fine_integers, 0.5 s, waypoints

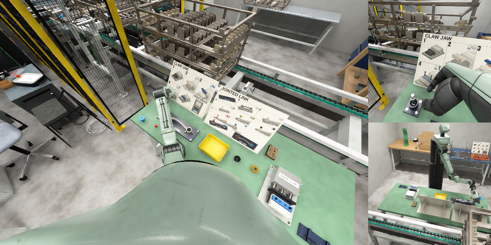R 790 266 992, 27 43 -86, 85 -53 0, 11, tips 20 35 149, 20 78 150, 8 52 90, -13 48 80. Base. Camera 102 11 1674, 57 8 -82, 14 -99 0
79011,26620,99167,-24574,-13621,-6651,1081,1966,3486,14867,2044,7755,15033,765,5199,8983,-1338,4843,7980,0,0,0

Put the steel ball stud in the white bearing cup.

80857,27638,99477,-24578,-13623,-6686,1048,1990,3535,14813,1976,7779,15029,757,5211,9009,-1334,4849,7920,-1,0,-1
